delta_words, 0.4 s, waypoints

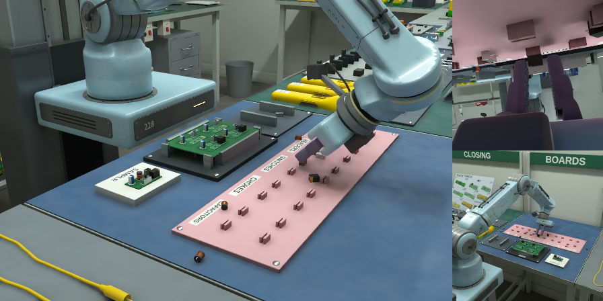R 136 294 714, -58 73 37, -54 0 -84, 20. Base. Camera 319, 0 38 92, 100 0 0

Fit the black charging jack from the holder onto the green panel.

R left 4 up 2 away 3 tipnear 15 tipright 24
